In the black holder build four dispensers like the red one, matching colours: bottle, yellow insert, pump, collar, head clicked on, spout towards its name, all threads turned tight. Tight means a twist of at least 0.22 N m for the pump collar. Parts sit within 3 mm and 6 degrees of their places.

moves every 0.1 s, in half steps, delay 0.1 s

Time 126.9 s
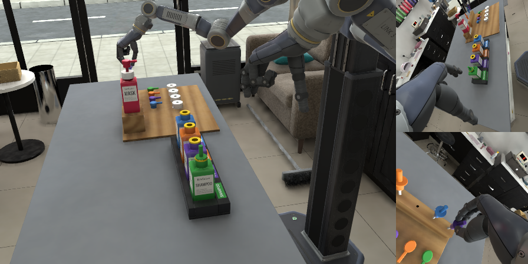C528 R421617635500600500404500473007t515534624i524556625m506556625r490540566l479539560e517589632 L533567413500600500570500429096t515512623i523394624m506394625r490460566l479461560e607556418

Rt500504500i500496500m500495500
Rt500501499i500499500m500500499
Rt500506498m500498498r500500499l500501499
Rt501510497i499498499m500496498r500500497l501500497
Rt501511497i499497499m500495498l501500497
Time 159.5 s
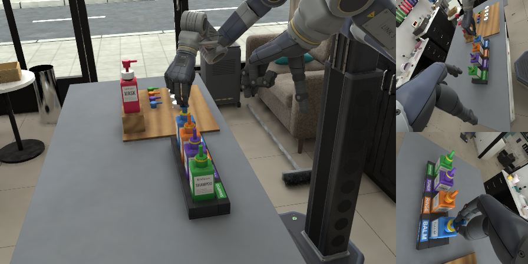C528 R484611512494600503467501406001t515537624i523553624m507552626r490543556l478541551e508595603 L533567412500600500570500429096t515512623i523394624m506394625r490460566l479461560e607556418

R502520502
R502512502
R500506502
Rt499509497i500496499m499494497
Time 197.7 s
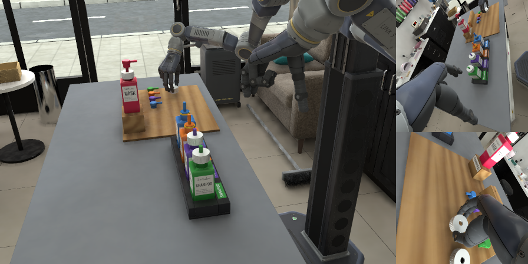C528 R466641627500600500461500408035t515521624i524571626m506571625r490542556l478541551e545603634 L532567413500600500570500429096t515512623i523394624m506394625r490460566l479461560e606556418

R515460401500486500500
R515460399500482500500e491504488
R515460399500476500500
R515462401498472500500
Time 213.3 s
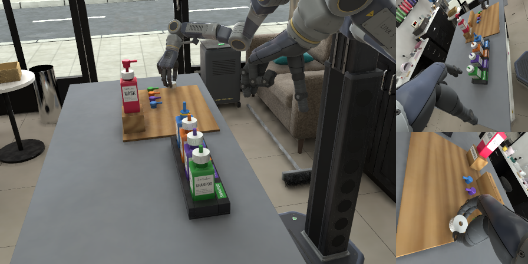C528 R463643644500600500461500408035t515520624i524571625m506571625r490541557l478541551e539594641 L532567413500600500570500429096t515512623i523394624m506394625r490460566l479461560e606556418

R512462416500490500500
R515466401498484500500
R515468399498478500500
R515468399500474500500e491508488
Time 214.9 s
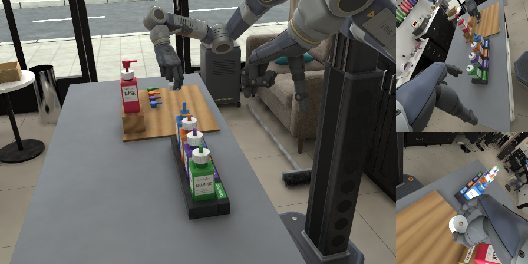C528 R473616565500600501546501411035t515520624i524571625m506571625r490543556l478542551e518592627 L532567412500600500570500429096t515512623i523394624m506394625r490460566l479461560e607556418

R512470410500464500500t501510498e434458453
R514468405500466500500t500511498i499495499m500495498e437464435
R515468403498468500500i499494499m500494498e441464425
R515468401498470500500t501513498i499493499m500493498e448462419
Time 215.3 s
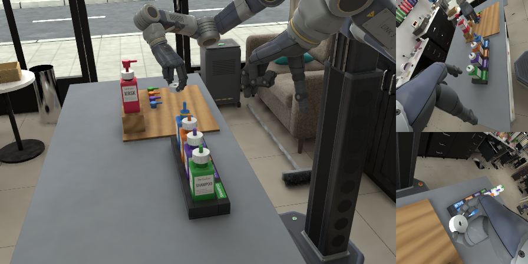C528 R475609545500600501568501427035t515521624i524571625m506571625r490543556l478542551e503583617 L532567412500600500570500429096t515512623i523394624m506394625r490460566l479461560e607556418

R515466401498474500500e454460414
R514468409498480500500e464462416
R512472420498486502500
R509478434498492502500
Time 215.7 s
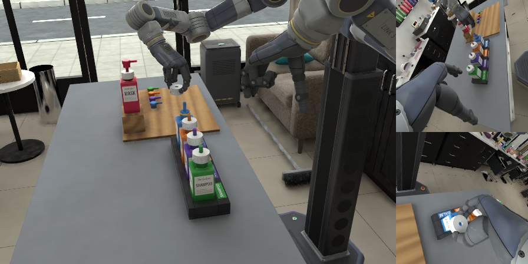C528 R478602523500600500580500440035t515521624i524570625m506571625r490543556l478542551e493574600 L533567412500600500570500429096t515512623i523394624m506394625r490460566l479461560e607556418

R508486448500496500500
R508492464
R505496478
R502498490
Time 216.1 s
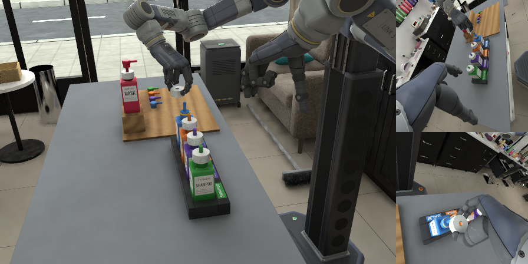C528 R480600512500600501582500443035t515521624i524570625m506571625r490543556l478542551e491570588 L533567412500600500570500429096t515512623i523394624m506394625r490460566l479461560e607556418

hold
hold
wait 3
R502498504
hold
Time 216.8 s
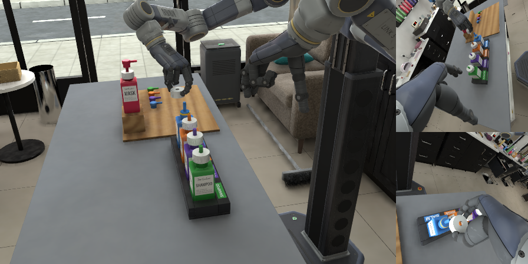C528 R479600512500600500582500443035t515521624i524570625m506571625r490543556l478542551e491570587 L533567412500600500570500429096t515512623i523394624m506394625r490460566l479461560e607556418

R502500504
R502500504
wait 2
R512506505
R520516505
R522524507
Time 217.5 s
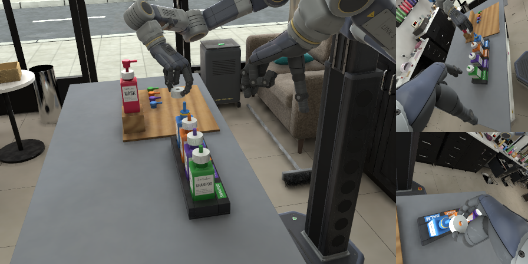C528 R480600512500600500582500443035t515521624i524570625m506571625r490543556l478542551e491571588 L533567412500600500570500429096t515512623i523394624m506394625r490460566l479461560e607556418

R520528507
R514530505
R506528504e504508504
R502520502
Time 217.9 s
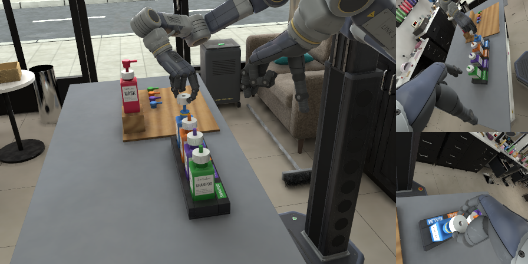C528 R484606513500600500582500443035t515521624i524570625m506571625r490543556l478542551e493575590 L533567412500600500570500429096t515512623i523394624m506394625r490460566l479461560e607556418

R500512502
R502510502
R502510502
R502514504
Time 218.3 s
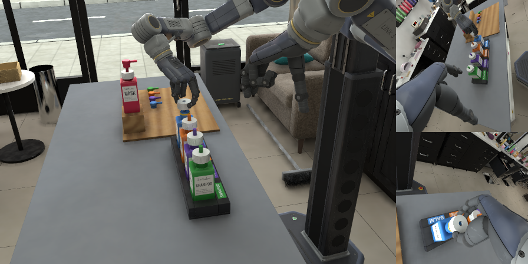C528 R484610512500600500582500443035t515521624i524570625m506571625r490543556l478542551e494576590 L533567412500600500570500429096t515512623i523394624m506394625r490460566l479461560e607556418

R502516504
R502514502
R502512502
R502510502
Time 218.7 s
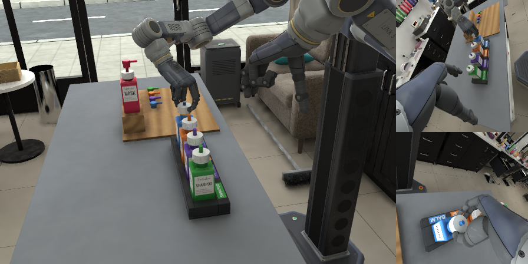C528 R484613513500600500582500443035t515521624i524570625m506571625r490543556l478542551e494578590 L533567412500600500570500429096t515512623i523394624m506394625r490460566l479461560e607556418

R500506502
R502502502
Rt500513498
Rt500511498i499494499m500495499
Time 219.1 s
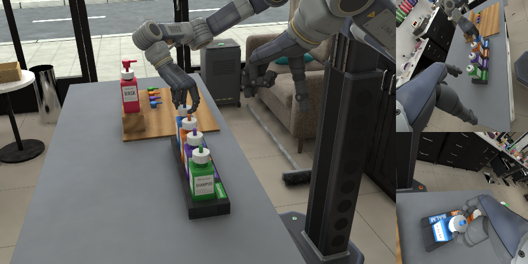C528 R484615512500600500582500443034t515521624i524570625m506571625r490543556l478542551e495579590 L533567412500600500570500429096t515512623i523394624m506394625r490460566l479461560e607556418

Rt500509498i499495499
R500500504500502500500t500512498i499493499m500494499
R500500504500516500500t501517496i499491498m500492498
R502502502498534500500
R502502504498556500500e518528543
R500500504500574502500m500491497
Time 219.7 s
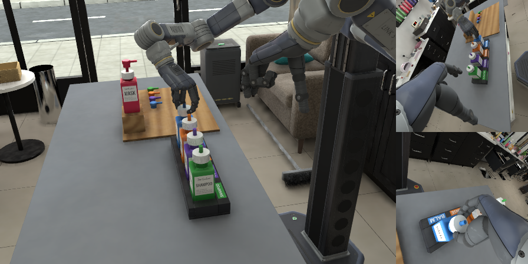C528 R484615512500600500574500433034t514521624i524570625m507571625r490543556l478542551e496581593 L533567412500600500570500429096t515512623i523394624m506394625r490460566l479461560e607556418

R500502502500588502500
R502502502500600500500
R502502502500604500500
R500502502500604500500
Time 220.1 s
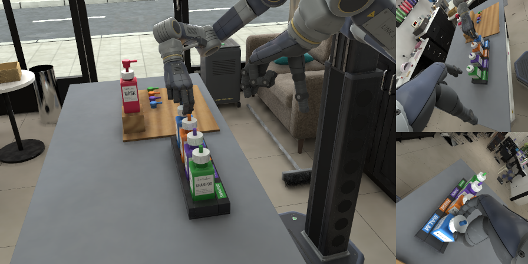C528 R484615512500600500520500402034t514521624i524570625m507571625r490543556l478542551e504590604 L533567412500600500570500429096t515512623i523394624m506394625r490460566l479461560e607556418

R500502502500604500500
R500502502500604500500
R502502502500604502500e512520459
R502502502500606502500t503517496
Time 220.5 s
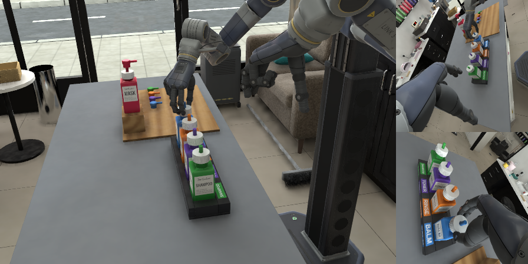C528 R484615512500600500445500416034t514521624i524570625m507571625r490543556l478542551e511598604 L533567412500600500570500429096t515512623i523394624m506394625r490460566l479461560e606556418

R500502504500606500500
R500502504502600500500
R502500502502572500500e489490435
R504500502502542500500
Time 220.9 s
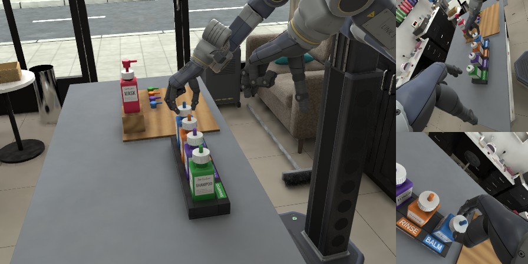C528 R483615512500600499402500478034t515521624i524570625m507571625r490543556l478542551e512600589 L533567412500600500570500429096t515512623i523394624m506394625r490460566l479461560e606556418

R502500504502528500500
R502500504500526500500
R502500502500526500500
R502500502500524500500
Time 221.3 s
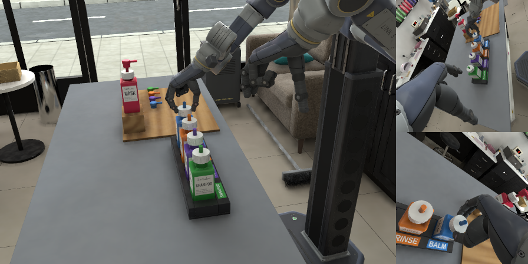C528 R483615513500600500400500505034t515521624i524570625m507571625r490543556l478542551e511598582 L532567412500600500570500429096t515512623i523394624m506394625r490460566l479461560e606556418

R504498496500522500500e481476481
R504498496500522500500t503517497m499492498e430424499
R500502506500518500500e428418509
hold
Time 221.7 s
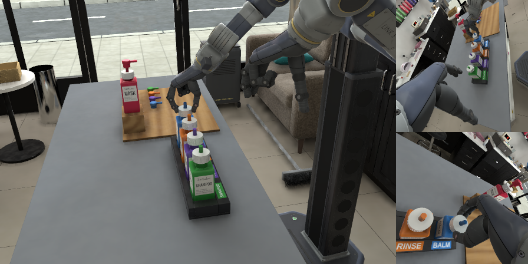C528 R484615511499600499402499522034t515521624i524570625m507571625r490543556l478542551e504591579 L533567412500600500570500429096t515512623i523394624m506394625r490460566l479461560e607556418

hold
R502500502
Rt502515497i499493498m500493498 Lt500498501i500504501m500502500
R502500502500496500500t501506499i500497499m500497499 L494502510500498500500t500490501i500514501m500511500e506492500
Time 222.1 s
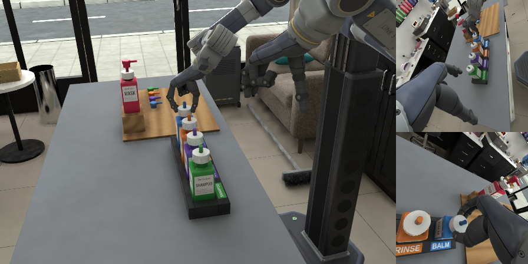C528 R484615512500600500404500526034t515521624i524570625m506571625r490543556l478542551e500586580 L533567412500600500570500429096t515512623i523395624m506394625r490460566l479461560e607556418

R502500502500488500500t500499500i500501500m500501500 L485506517500494500500t500489501i501514501m500512500e510486500
R502500502500472500500t500498500i500502500m500502500 L481512523500488500500t500487501i501511500m500512500e512496503
R502500502500456500500t500497500i500503500m500503500 L479516525500480500500t500488500i500511500m500512500
R500498504500432500500t499496500i500504500m500504500e491494570 L477520525500472500500t500488500i500504500m500512500
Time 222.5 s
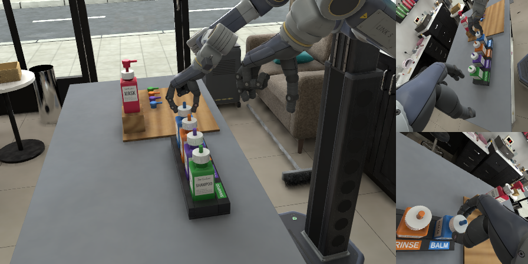C528 R484616512500600500401500512038t516518624i524572625m506573625r490543556l478542551e500585583 L529569416500600500575500434074t515498625i524411626m506408625r490460566l479461560e608555418

R502496504500408500500t499493500i500508500m500508500r500499504l500499503 L477522523500466502500t500496500i500504500m500505500e508528508
R502496502500396500500t499495500r500499503 L481520523500464502500t500496500i500503500m500504500e506528508
R502496502498394500500t500498500r500498506l501498505 L483518521500464500500t500494500m500503500l500499499
R502496502498396500500r500499504l500499503e502472582 L485516517500464500500t499500500i500501500m500502500
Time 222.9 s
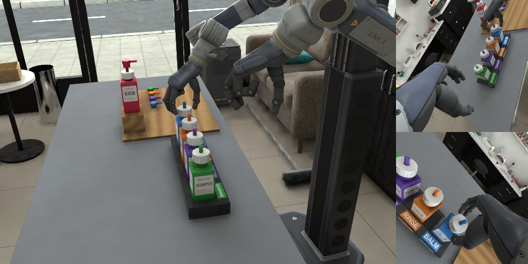C528 R484615513500600501416500446052t515512624i524580625m506580625r490542559l478541554e498583600 L524574420500600501589500454057t515490625i524418626m506417625r490460566l479461560e610560420

R500494502498400500500i500501500r500500504l500500503 L485514515498466502500t500494499i500504499m500504499
R500496502498404498500r500500503l500500502 L487514515498468502500t500501500i500501500m501500500
R500496502498408498500 L489512514500470500500
R498494500498412500500r500500502l501500501 L489510514500470500500t500502500
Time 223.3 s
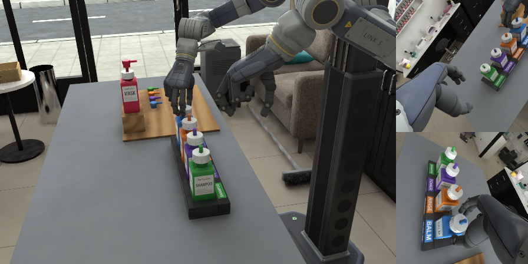C528 R484615513500600501474501404053t515513624i524581625m506581625r490541564l478540557e498576614 L521577423500600500598500478052t515486624i524420625m506420625r490460566l478461559e613562421

R498494500498410500500r500500502l501500501 L489512514500470500500m500499500e506496500
R500496500498406500500r500499501 L489512514500468500500
R502496500498402500500r500499501l500499501 L489510514500466500500
R504494502500402500500 L489510516500464500500
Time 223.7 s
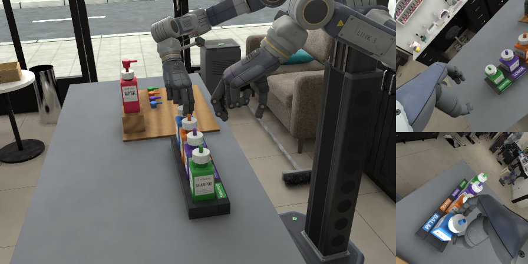C528 R483615513500600501541501409053t515513624i524581625m506581625r490540566l479540559e494573609 L518580426500600500600500502054t515488624i524419626m507418625r490460566l478461559e614562421

R504486502500434500500e481474443 L489512516500464500500
R502474504498474500500e489476479 L489514514500464500500
R497458518 L489512516500464500500
R490448534 L489510518500464500500
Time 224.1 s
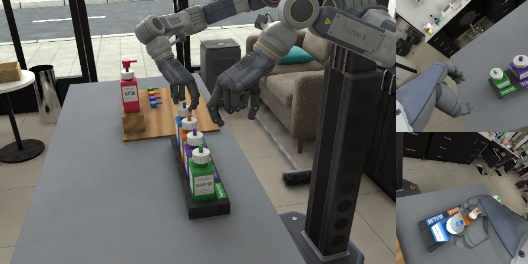C528 R483610513500600500573500432053t515513624i524581625m506581625r490540566l478539559e490568599 L515583428500600501596500529054t515488624i524419626m507418625r490460566l478461559e612561421

R481462561500506500500 L487512517500462500500e469484487
R472484587500512500500 L487512513500462500500e465484486
R467506601500518500500 L487512513498464500500
R467522603500522500500e534516582 L487512515498464500500
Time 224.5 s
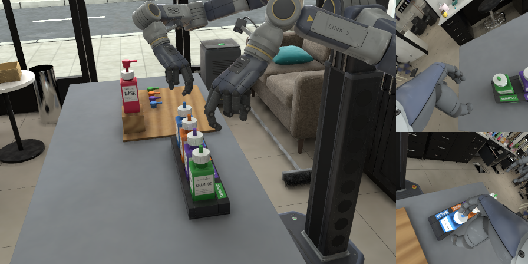C528 R478604527500600499568500427053t515513624i524581625m506581625r490540566l478539559e492566609 L512586431500600501584500554054t515488624i524419626m507418625r490460566l478461559e606558418

R467528601502528500500e540516578 L487510515500464500500e449480488
R467530599502532500500e547520574 L489512516500462500500e446478489
R469530597500534500500e551522568 L489514514500462500500e440488493
R472528593500536500500e551520560 L487514515500464500500e436498497
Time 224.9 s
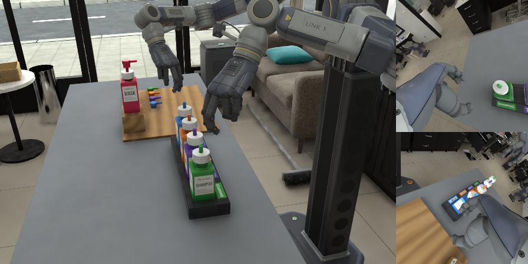C528 R471610549500600500551500414053t515513624i524581625m506581625r490540566l478539559e501570626 L509589434500600500566500575054t515488624i524419626m507418625r490460566l478461559e596555416

R472526589500536500500e550518552 L485514515500464500500e434502503
R472524585500536500500e548516544 L485514515500464500500e432502505
R472524581500538500500e548514538 L485516517500464500500e434492505
R474524579500538500500 L485518517500464500500e436480507
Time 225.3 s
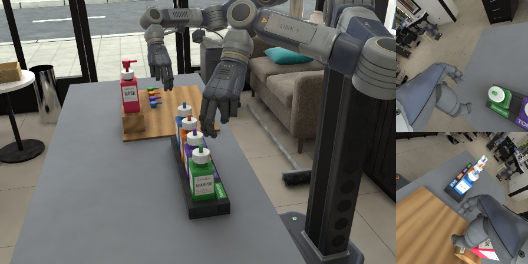C528 R464616568500600499525500403053t515513624i524581625m506581625r490540566l478539559e512575639 L506593437500600500543500590054t515488624i524419626m507418625r490460566l478461559e582555416

R476524581502536500500 L483518517500462500500e431472511
R476524581502536500500 L481520519500464500500e431476515
R472524581500536500500 L479522521500468500500e433480519
R472524583500536500500 L479524521500472500500e441482519
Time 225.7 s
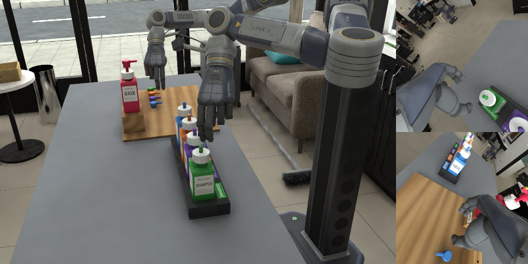C528 R458622586500600500497500400053t515513624i524581625m506581625r490540566l478539559e523578646 L501597441500600500517500599054t515488624i524419626m507418625r490460566l478461559e568550418

R472524585500536500500 L481526519500478500500e449484520
R472526589500536502500 L481528519500486500500e459484516
R472528595502536502500 L487524513e471484513
R469528597502534500500 L494516508500498500500e484488507
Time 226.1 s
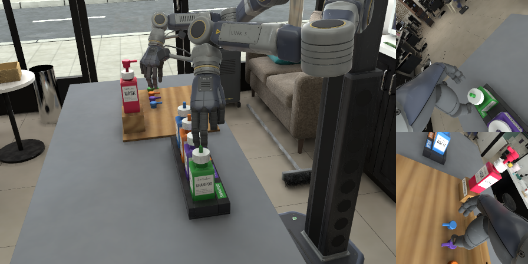C528 R452628605500600499470499405053t515513624i524581625m506581625r490540566l478539559e530580649 L496603445500600500502500600054t515488624i524419626m507418625r490460566l478461559e557547422

R467528597500528500500 Le490494506
R467528597500524500500
R472526587500518500500 L502500500
R477520573502512502500e476484493
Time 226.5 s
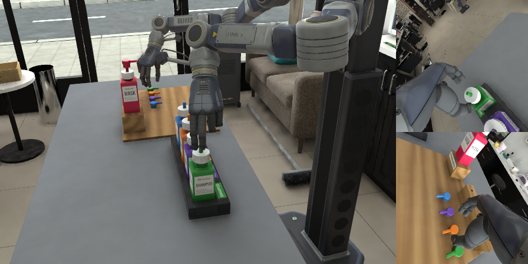C528 R444635627501600499451500413053t515513624i524581625m506581625r490540566l478539559e531580649 L496605446500600500502500600054t515488624i524419626m507418625r490460566l478461559e555545423

R483520555502506502500
R488520541
R493516526
R495510516
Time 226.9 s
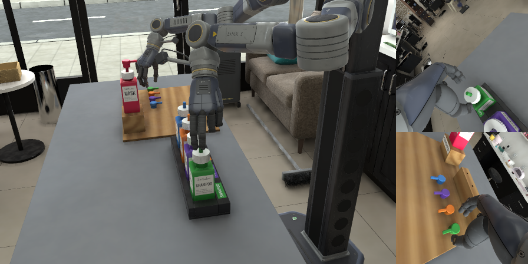C528 R440639638500600499448499415053t515513624i524581625m506581625r490540566l478539559e526578647 L496605446500600500502500600054t515488624i524419626m507418625r490460566l478461559e555544423

hold
hold
hold
hold
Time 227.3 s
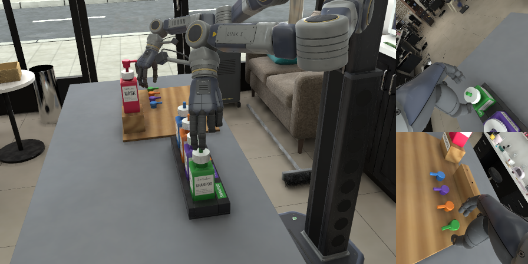C528 R440641639500600500448500415053t515513624i524581625m506581625r490540566l478539559e524578646 L496605446500600500502500600054t515488624i524419626m507418625r490460566l478461559e555545423

hold
hold
R502498496
L502500498
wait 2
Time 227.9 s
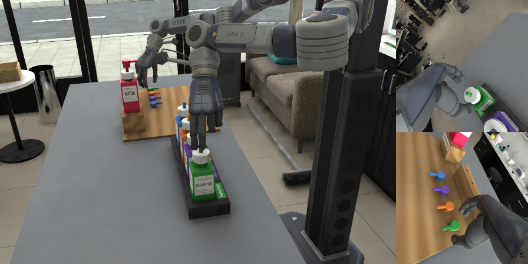C528 R440641639500600500448500415053t515513624i524581625m506581625r490540566l478539559e524578646 L496605446500600500502500600054t515488624i524419626m507418625r490460566l478461559e555545423

hold
Le502522500
Le504538500
Lt500499500i500501500m500501500e502538502
L504508498t500495500i500505500m500505500
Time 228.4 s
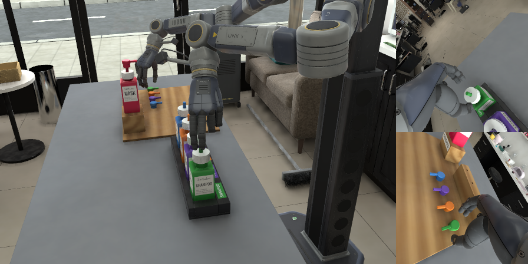C528 R440640639500600500448500415053t515513624i524581625m506581625r490540566l478539559e524577646 L496605446500600500502500600054t515488624i524419626m507418625r490460566l478461559e555549423

L506522500
L506534500t500495500i500505500m500505500
L504544500t500496500i500506500m500505500
L502538498500502500500t500496500i500506500m500505500
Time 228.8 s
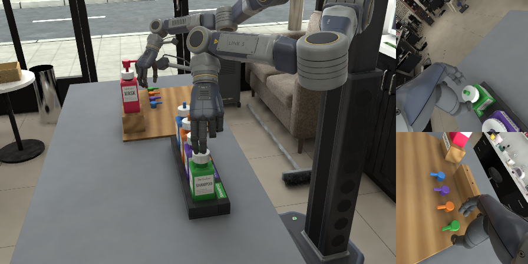C528 R440641639500600500448500415053t515513624i524581625m506581625r490540566l478539559e524578647 L496609446500600500502500600044t515483624i524424626m507423625r490460566l478461559e556554423

L502526500500506500500t500496500i500506500m500505500
L504512500500508502500t500501500i500501500m500502500
L504506500500512502500t500493499i499504499m500503499r500500499
L504502498500526500500t501485497i499507498m500506498r500500497l501500498
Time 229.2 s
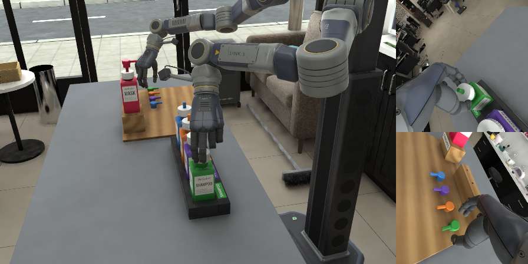C528 R440641639500600500448500415053t515513624i524581625m506581625r490540566l478539559e524578647 L496615446500600500506500600037t515481624i524429626m507428625r490460566l478461559e557557423

L502500500502542500500t501479495i499510497m499508497
L502500498502564500500t501481496r500500497l501500497e555476475
L502500498500588500500t501480496i499511498m500510498r500500497e580462468
L504500498500604500500m500509498l501500498
